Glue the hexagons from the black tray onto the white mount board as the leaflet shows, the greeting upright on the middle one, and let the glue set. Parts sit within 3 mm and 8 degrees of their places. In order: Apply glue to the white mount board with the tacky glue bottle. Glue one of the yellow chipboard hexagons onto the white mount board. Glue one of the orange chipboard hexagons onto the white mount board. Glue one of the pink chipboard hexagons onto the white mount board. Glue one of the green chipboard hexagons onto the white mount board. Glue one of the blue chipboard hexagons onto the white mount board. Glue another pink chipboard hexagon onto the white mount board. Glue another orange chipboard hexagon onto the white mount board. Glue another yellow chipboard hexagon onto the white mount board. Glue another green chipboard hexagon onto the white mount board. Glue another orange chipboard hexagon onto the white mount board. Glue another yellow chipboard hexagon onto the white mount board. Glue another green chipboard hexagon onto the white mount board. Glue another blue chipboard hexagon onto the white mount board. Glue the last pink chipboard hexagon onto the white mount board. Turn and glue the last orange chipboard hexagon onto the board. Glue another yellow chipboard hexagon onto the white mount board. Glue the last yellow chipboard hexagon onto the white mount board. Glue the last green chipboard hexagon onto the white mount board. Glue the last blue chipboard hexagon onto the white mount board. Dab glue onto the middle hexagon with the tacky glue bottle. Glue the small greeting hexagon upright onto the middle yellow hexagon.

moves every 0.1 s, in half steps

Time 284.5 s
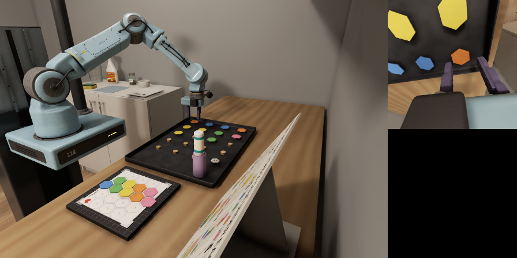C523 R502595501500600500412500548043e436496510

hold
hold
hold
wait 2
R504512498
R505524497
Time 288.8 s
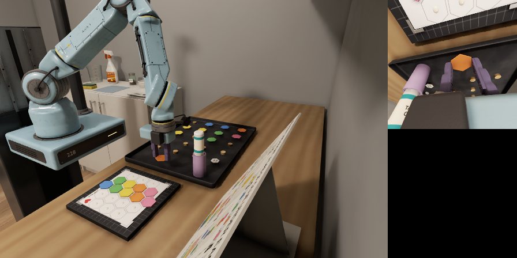C523 R475590397500600500412500548034e451476446

R471500393e503508421
R473500394e502510422
R472500392e499514421
R473504394e497518422
R473510401e499522426
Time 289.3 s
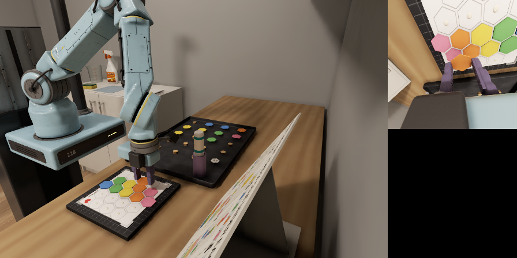C523 R468591369500600500412500548034e451479424

R476516413e499526435
R484522436
R490524460
R496514484
R497506495
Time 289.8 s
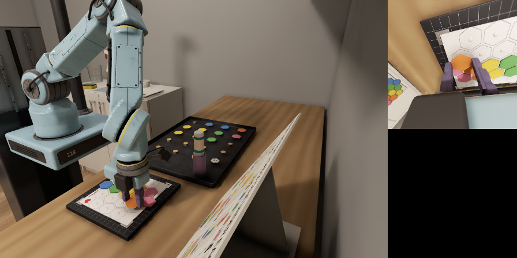C523 R464595356500600500412499548034e452485412

hold
hold
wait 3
R500510500
R500518500
R500518500
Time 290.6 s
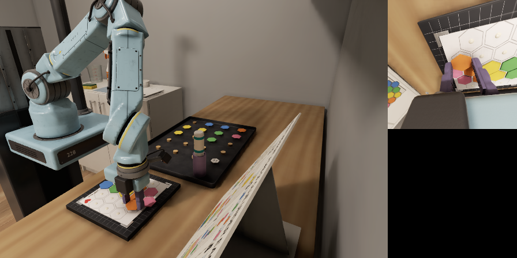C523 R464597356500600500412500548034e452487411

R499510498
hold
R500502500
hold
hold
R500502500500498500504
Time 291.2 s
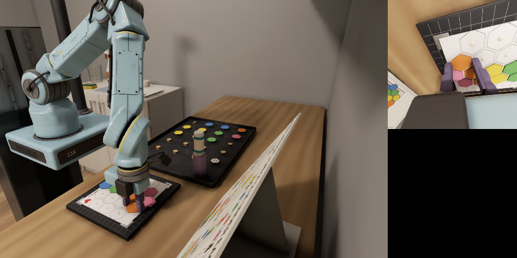C523 R464599356500600500412500548034e452488410

hold
hold
R498500501
hold
hold
hold
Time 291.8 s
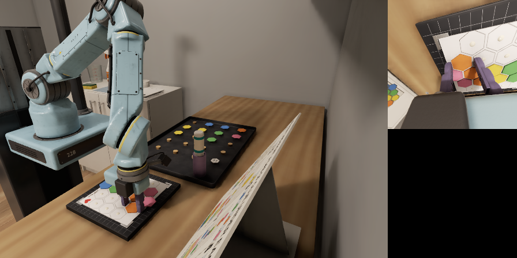C523 R464599356500600500412500547038e452488410

R500492500
R502484504500502500505
R503472519
R506464537
R513468568
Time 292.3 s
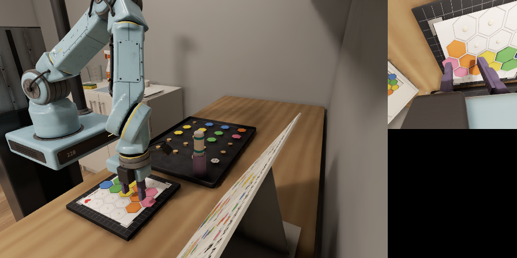C523 R465593362500600500412500548043e451483415

R518476594
R520486607
R520494610
R520500610500498500500
R520500610
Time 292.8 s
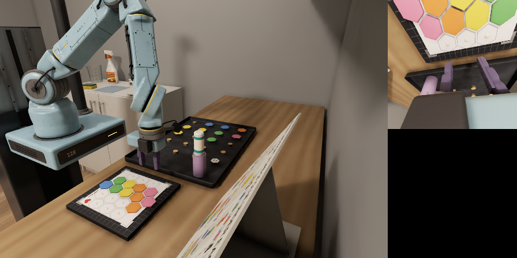C523 R470590391500600500412500547043e450475436

R521500611
R522502613e496494586
R521500609e493498585
R521500609e488498584
R519500608e483500579
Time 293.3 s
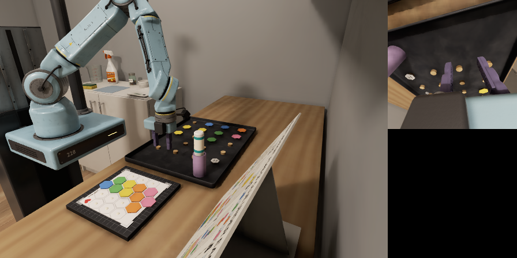C523 R476590421500600499412500547043e448473459

R520500610e481502580
R520500610e479504579
R521500611e477508580
R521502609e475512577
R521504609e476516574
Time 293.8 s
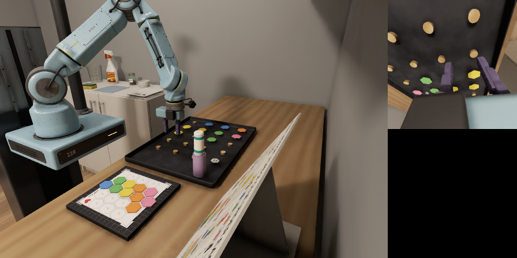C523 R481590450500600499412500547043e442475481

R519508603e478520569
R517514591502500499500e484522559
R512520569
R508522541
R503516519
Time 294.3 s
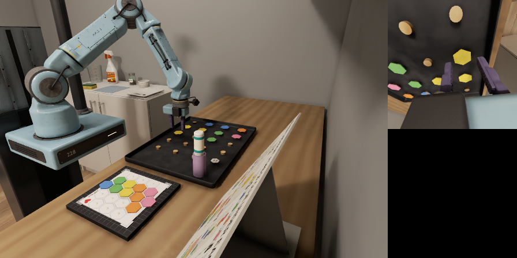C523 R485595469500600500412500547043e438481494

R501506506
hold
hold
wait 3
R502512499
R502524499
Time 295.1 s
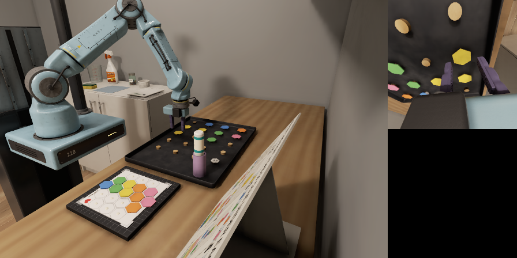C523 R485595469500600500412500547043e439482495

R502524499
R500514500
hold
R498502501
R496500502500500500489
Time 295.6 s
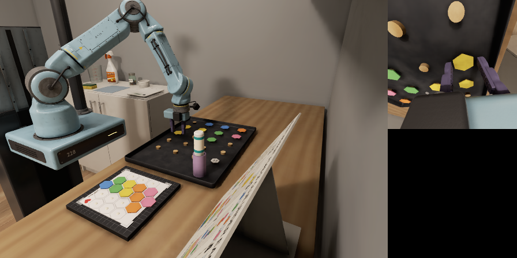C523 R485599469500600500412500547043e441484495

hold
hold
hold
hold
R500500500500500500497
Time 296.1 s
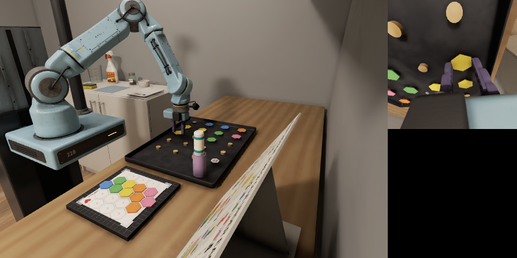C523 R485599469500600500412500547034e440484495

hold
hold
R500490500
R500480496
R495470482
R490466464
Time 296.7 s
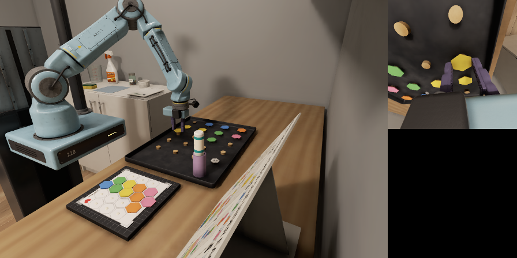C523 R485597469500600500412500547034e439481494

R483468434
R476476408
R472486395
R471494393
R473500394
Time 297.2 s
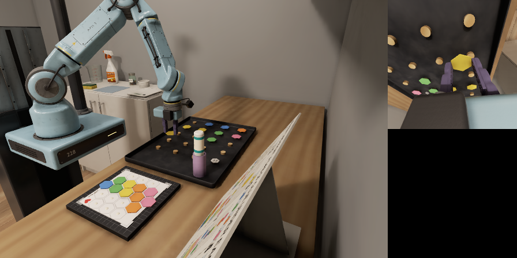C523 R478590444500600500412500547034e442473477

R473500394
R472500395
R471500393e517498425
R473500394
R473500394498502501500
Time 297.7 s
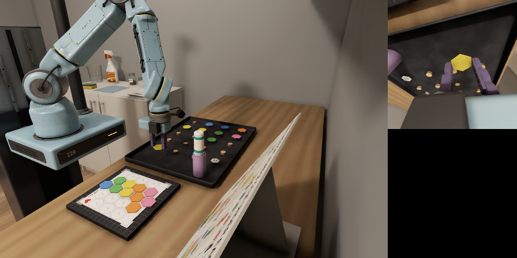C523 R470590416500600500412500547034e446471455

R472500392
R471500393
R472500395
R473500394
R471502393
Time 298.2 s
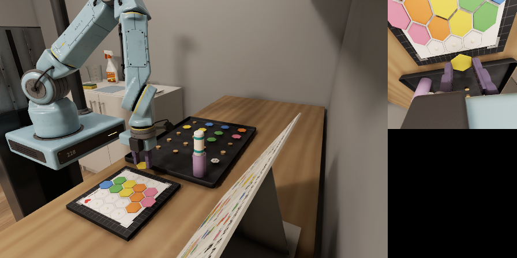C523 R463590387500600500412500548034e448473433

R472502395
R474508400
R478514412
R484520436
R487522459
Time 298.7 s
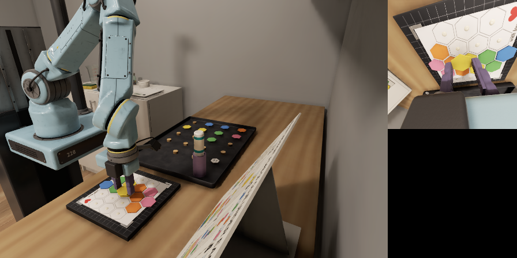C523 R457593363500600500412500548034e448479414

R494516480
hold
hold
hold
hold
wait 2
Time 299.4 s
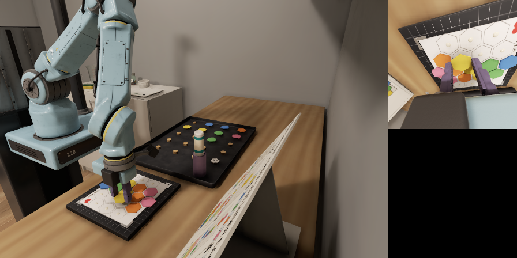C523 R456595360500600500412500548034e448480412

R500510500
R501518502
R501518502
R498510501
hold
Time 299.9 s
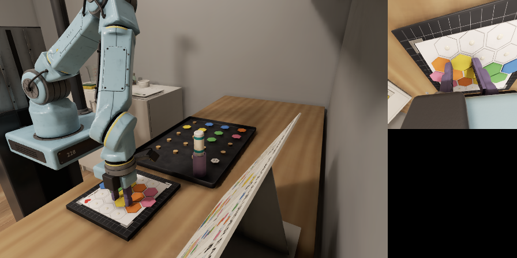C523 R456598361500600500412500548034e449482410

R500502500
hold
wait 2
R500500500500502500504
hold
R500500500500500500500
